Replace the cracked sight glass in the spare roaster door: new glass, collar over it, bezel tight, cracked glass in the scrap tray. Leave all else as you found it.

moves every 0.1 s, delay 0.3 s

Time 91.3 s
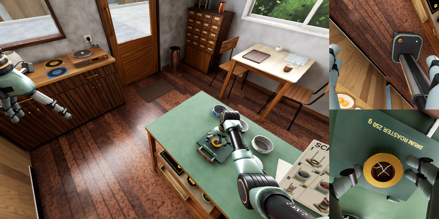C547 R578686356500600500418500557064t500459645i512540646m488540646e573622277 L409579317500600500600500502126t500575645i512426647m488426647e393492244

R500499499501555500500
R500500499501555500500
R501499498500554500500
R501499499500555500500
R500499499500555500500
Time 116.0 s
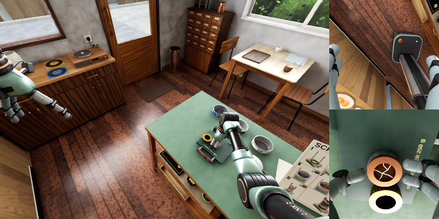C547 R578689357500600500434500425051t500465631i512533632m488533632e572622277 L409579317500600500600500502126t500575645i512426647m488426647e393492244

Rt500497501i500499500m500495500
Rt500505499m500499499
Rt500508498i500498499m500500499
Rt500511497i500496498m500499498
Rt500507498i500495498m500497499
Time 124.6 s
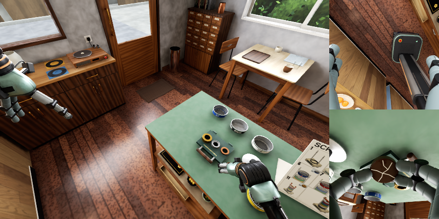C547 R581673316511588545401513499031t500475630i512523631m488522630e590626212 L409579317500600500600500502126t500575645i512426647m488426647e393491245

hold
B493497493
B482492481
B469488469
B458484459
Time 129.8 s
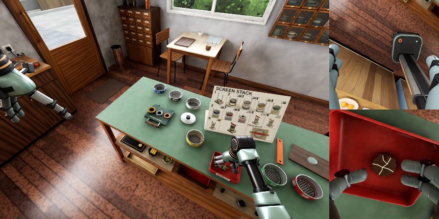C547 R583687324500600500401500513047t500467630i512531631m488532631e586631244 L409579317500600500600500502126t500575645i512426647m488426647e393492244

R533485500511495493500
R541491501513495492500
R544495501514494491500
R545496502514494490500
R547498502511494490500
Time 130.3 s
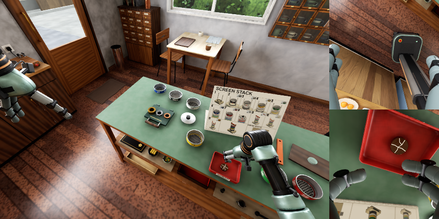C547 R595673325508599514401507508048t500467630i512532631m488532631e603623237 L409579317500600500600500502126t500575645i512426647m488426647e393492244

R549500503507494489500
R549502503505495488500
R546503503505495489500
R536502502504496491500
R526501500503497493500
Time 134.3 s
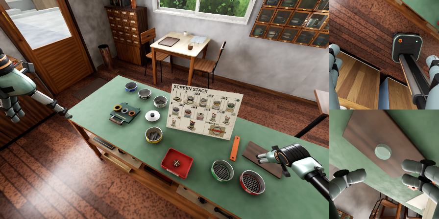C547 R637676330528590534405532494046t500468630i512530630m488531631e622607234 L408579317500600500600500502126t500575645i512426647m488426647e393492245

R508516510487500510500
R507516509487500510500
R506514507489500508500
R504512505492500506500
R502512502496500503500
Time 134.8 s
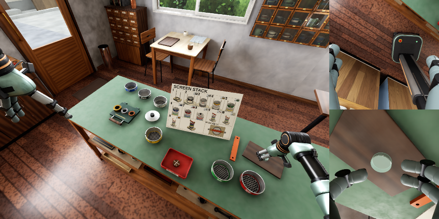C547 R642686335508599510401509489045t500469630i512531631m488531631e612612258 L408579317500600500600500502126t500575645i512426647m488426647e393492244

R501513499
R500508498
hold
R500499499
Rt500505500i500497500m500497500
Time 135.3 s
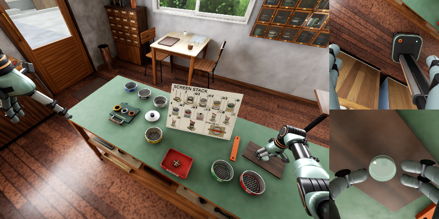C547 R643694337500600500401500488045t500469630i512531631m488531631e607609271 L408579317500600500600500502126t500575645i512426647m488426647e393492244

Rt500506500i500489500m500489500
hold
Rt500504500i500495500m500495500
Rt500498500
R500499499t500500498i500500499m500499499
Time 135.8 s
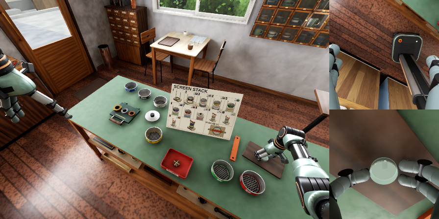C547 R643694337500600500401500488033t500473630i512523631m488523631e607610271 L408579317500600500600500502126t500575645i512426647m488426647e393492244

Rt500503497i500497498m500497498
Rt500505497i500496498m500496498
Rt500504499
Rt500505499i500495499m500495499
hold
hold
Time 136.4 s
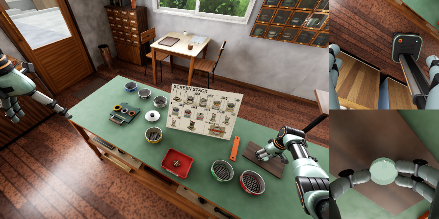C547 R643694337500600500401500488032t500474628i512522630m488522630e607609271 L408579317500600500600500502126t500575645i512426647m488426647e393492244

hold
R499486499
R498472500
R494465500502498499500
R487465500504497497500
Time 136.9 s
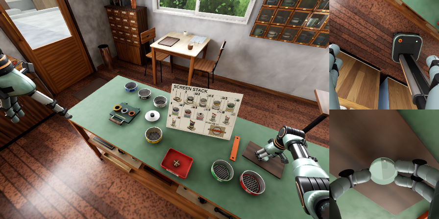C547 R643692337500600500401500488031t500473629i512522631m488522631e607610269 L408579317500600500600500502126t500575645i512426647m488426647e393492244

R478467502507494495500
R471470503509492494500
R466471504511490493500
R464470505512489493500
R463470506512490493500
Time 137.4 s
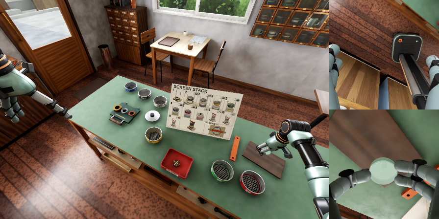C547 R634674339507599510402509481031t500473629i512522631m488522631e613611255 L408579317500600500600500502126t500575645i512426647m488426647e393492244

R463470506512490492500
R464470505512490492500
R464468505513489492500
R465467505511489494500
R465466505508490496500
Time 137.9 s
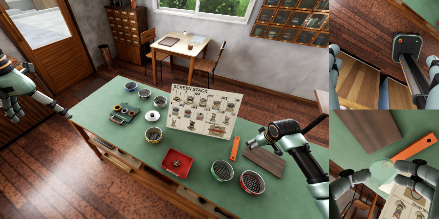C547 R615658343518592535411530467031t500473629i512522631m488522631e614613244 L408579317500600500600500502126t500575645i512426647m488426647e393492244

R465465506506490497500
R465463506506490497500
R466462506505491498500
R466461506505491498500
R466461506505490498500
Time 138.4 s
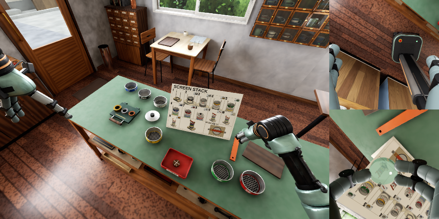C547 R593637347516583554422544455031t500473629i512522631m488522631e607619245 L408579317500600500600500502126t500575645i512426647m488426647e393492244

R467461505505490498500
R468461505505491498500
R470464505505492498500
R476472504504493499500
R484481502502495499500
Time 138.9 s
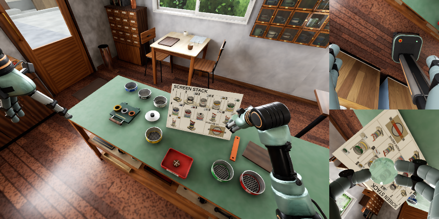C547 R577618350509578562432551447031t500473629i512522631m488522631e589626258 L408579317500600500600500502126t500575645i512426647m488426647e393492244

R492489500
R498496499501499500500
hold
hold
hold
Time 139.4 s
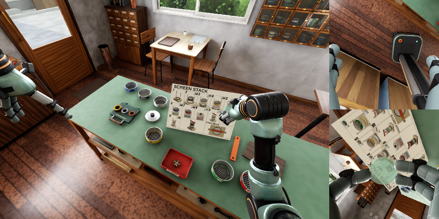C547 R569609352506575566437554444031t500473629i512522631m488522631e577627265 L409579317500600500600500502126t500575645i512426647m488426647e393492244

hold
Rt500505499i500495497m500495497 B501501500
B504505503
B510512507
B516520511
B521527515
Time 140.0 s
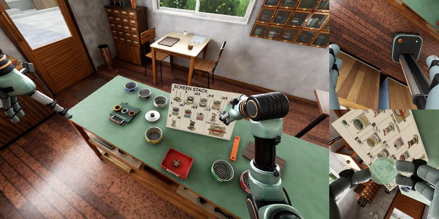C547 R569609352505575566437554444031t500473629i512521630m488522631e576628265 L408579317500600500600500502126t500575645i512426647m488426647e392492244

B526533519
B530539522
B534544525
B536547527
B538551529
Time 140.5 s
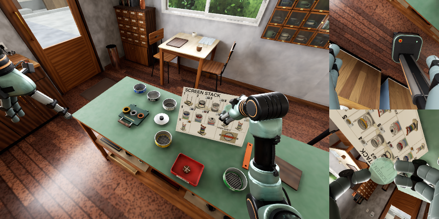C547 R569609352505575566437554444031t500473630i512521630m488521630e574628268 L408579317500600500600500502126t500575645i512426647m488426647e390492246

B540553529
B541554530
B542555532
B541554531
B540552529
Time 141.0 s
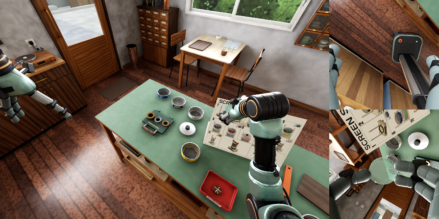C547 R569609352505575566437554444031t500473630i512521630m488521630e573628268 L408579317500600500600500502126t500575645i512426647m488426647e389492245

B537549527
B534545526
B530539523
B527535520
B523530517
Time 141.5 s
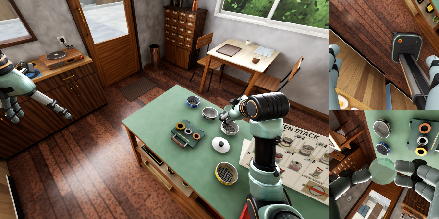C547 R569609351506575566437554444031t500473630i512521630m488521630e578627263 L409580316501600499600499502126t500575645i512426647m488426647e394492243

B518522513
B513515509
B507508505
hold
hold
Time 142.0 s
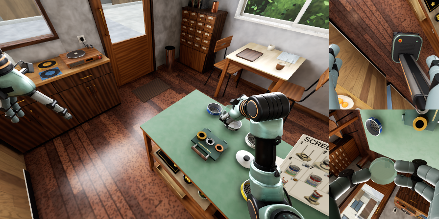C547 R569609351506575566437554444031t500473630i512521630m488521630e578627265 L409580316501600500600499502126t500575645i512426647m488426647e394492243

hold
hold
hold
hold
hold
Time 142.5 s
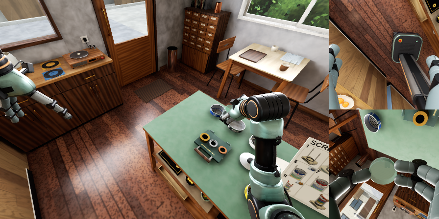C547 R569609352505575566437554444031t500473630i512521630m488521630e577628265 L408579317500600500600500502126t500575645i512426647m488426647e392492245

hold
hold
hold
R500510499499500500500
R499523500498500500500
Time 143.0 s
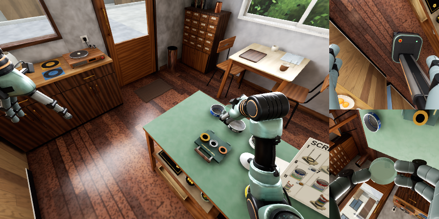C547 R569609352505575566437554444031t500473630i512521630m488521630e577628265 L409579317500600500600500502126t500575645i512426647m488426647e393492244

R499535499497500500500
R499543499496500500500
R500547499496500500500
R499548498496500500500
R499548498496500500500
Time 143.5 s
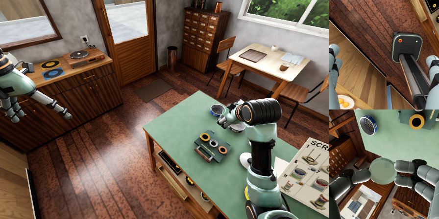C547 R569621352506577563437552442031t500473630i512521630m488521630e575631256 L409579317500600500600500502126t500575645i512426647m488426647e393492244

R499548499495500500500
R499550499495500500500
R499548499496500500500t500506498i500495498m500496499
R499545499496500501500
R499539499497500500500
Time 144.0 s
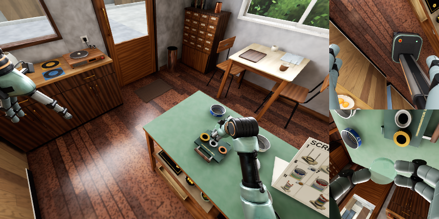C547 R568651352506583556437546437031t500473630i512521630m488521630e570634246 L409579317500600500600500502126t500575645i512426647m488426647e393492244

R499530499498500500500
R500520499498500500500
R500508499
R500501499
hold
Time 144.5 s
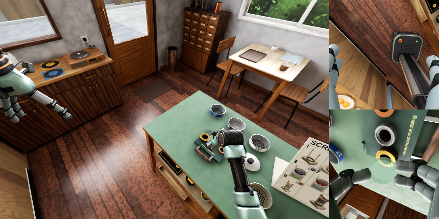C547 R567670352505586551437542435031t500473630i512521630m488521631e567635244 L409579317500600500600500502126t500575645i512426647m488426647e393492244

hold
R503501501496500501500
R505504503492500501500
R506506506489500501500
R507508507486500502500
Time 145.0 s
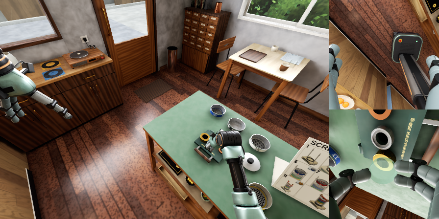C547 R567672352505587548437540434031t500473630i512521630m488521631e567634245 L409579317500600500600500502126t500575645i512426647m488426647e393492244

R509509507484500502500
R509509507483499502500
R508509507483499502500
R508508507484500502500
R507507506486500501500
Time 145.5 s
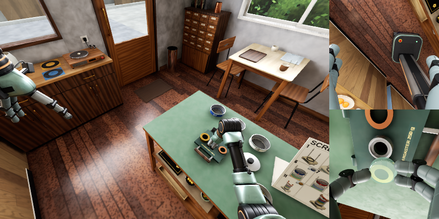C547 R571677355502597524437520425031t500473630i512521630m488521631e570630262 L409579317500600500600500502126t500575645i512426647m488426647e393492244

R505507504489500501500
R503511502494500501500
R502513500
R501509499
hold
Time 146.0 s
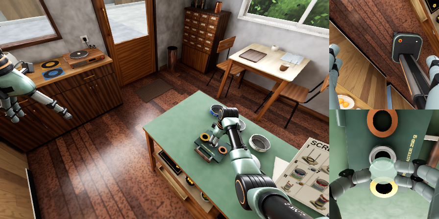C547 R574684358499600500436500423031t500473630i512521630m488521631e571622277 L409579317500600500600500502126t500575645i512426647m488426647e393492244

hold
hold
R501504499
R501509498
R501510498
R501508499
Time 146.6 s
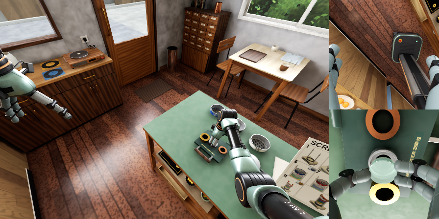C547 R574685358500600501436500423031t500473630i512521630m488521631e571622278 L409579317500600500600500502126t500575645i512426647m488426647e393492244

R500504499
hold
hold
hold
Rt500504499i500496499m500497499
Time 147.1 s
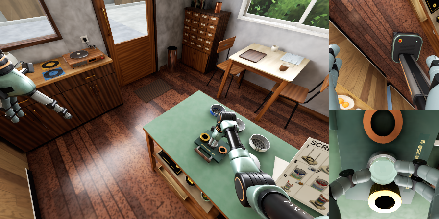C547 R575689358500600501436500423031t500473630i512521630m488521631e570622279 L409579317500600500600500502126t500575645i512426647m488426647e393492244

Rt500501500i500499500m500499500
Rt500499500i500501500m500501500
Rt500498500i500502500m500502500
Rt500496500i500504500m500504500
Rt500495500i500505500m500505500
Rt500494500i500507500m500507500
hold
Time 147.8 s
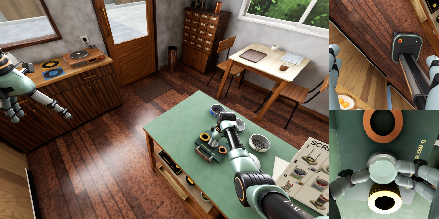C547 R574690358500600500436500423035t500471630i512523630m488523631e570622278 L409579317500600500600500502126t500575645i512426647m488426647e393492244

R501498499t500496502i500507503m500507502
R501489499
R502481498t500499502m500504502
R505481495t500501501
R510487490499500500500
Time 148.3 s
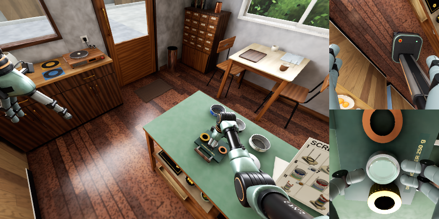C547 R574688358500600501436500423051t500464631i512532632m488532632e570622278 L409579317500600500600500502126t500575645i512426647m488426647e393492244

R518494485
R523498481
R522499481
R517499485
R509499492
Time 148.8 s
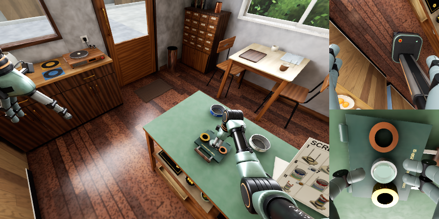C547 R582683352500600500436500423052t500465632i512533633m488534633e577624272 L409579317500600500600500502126t500575645i512426647m488426647e393492244

hold
hold
hold
R500509498m500499500
R500517498
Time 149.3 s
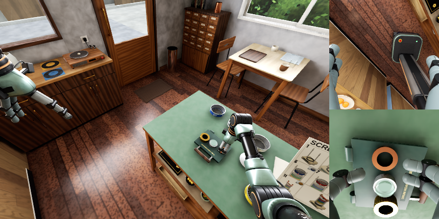C547 R586682348500600500436500423052t500465632i512533633m488534633e581625269 L409579317500600500600500502126t500575645i512426647m488426647e393492244

R500519498
R500516499
R500514499
R500511499
R500506499
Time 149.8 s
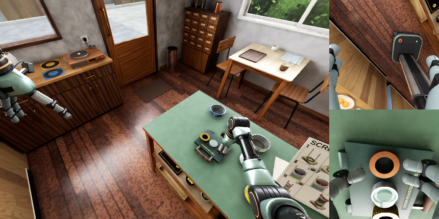C547 R586691348500600500436499423051t500465632i512533633m488533633e579625269 L409579317500600500600500502126t500575645i512426647m488426647e393492244

hold
R500501498500501500500t500500499
Rt500504498i500496498m500497498
Rt500505498i500495498m500496498
Rm500496498
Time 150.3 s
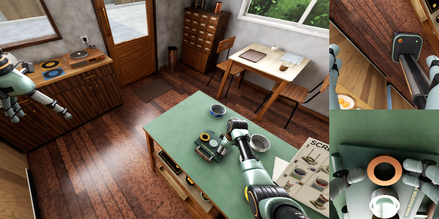C547 R586693348500600500436500423051t500465632i512533633m488533633e579625269 L409579317500600500600500502126t500575645i512426647m488426647e393492244

Ri500495499m500496499
Rt500497501i500499500m500495500
Rt500503500m500499500
Rt500507498i500499499m500499499
Rt500509497i500497499m500499499
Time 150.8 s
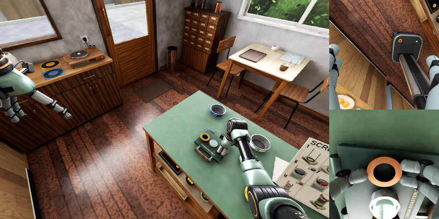C547 R586694348500600500436500423042t500469630i512529631m488528631e579625269 L409579317500600500600500502126t500575645i512426647m488426647e393492244

Rt500508497i500495498m500497498
Rt500506498i500494498m500496499
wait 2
R500489499
R500480499
R499479501
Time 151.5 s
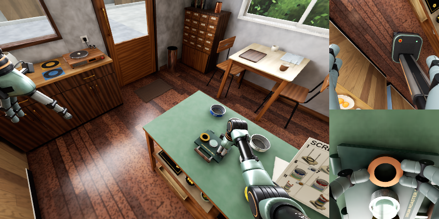C547 R586694348500600500436500423040t500472630i512530631m488528630e579625269 L409579317500600500600500502126t500575645i512426647m488426647e393492244

R496483503
R489488509
R483494515
R480498519
R480499519
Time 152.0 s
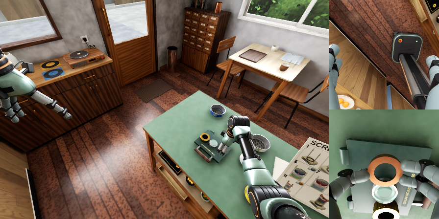C547 R584685349500600500436500423040t500472630i512530631m488528630e578625271 L409579317500600500600500502126t500575645i512426647m488426647e393492244

R485502513
R492504506
R497502502
R500499500
hold
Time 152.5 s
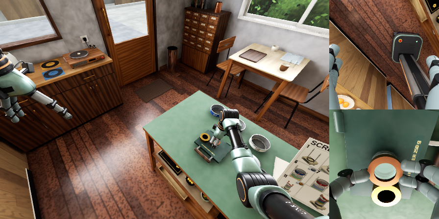C547 R575686358500600499436499423040t500472630i512530631m488528630e571621278 L409579317500600500600500502126t500575645i512426647m488426647e393492244

hold
R500503499
R500507499
R500507499
R501505499
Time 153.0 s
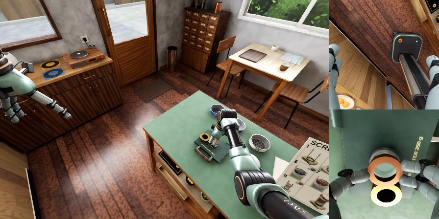C547 R575687358500600500436500423040t500472630i512530631m488528630e570621279 L409579317500600500600500502126t500575645i512426647m488426647e393492244

R501503499
hold
hold
Rt500504499i500496499m500497499
Rt500501500i500498500m500499500
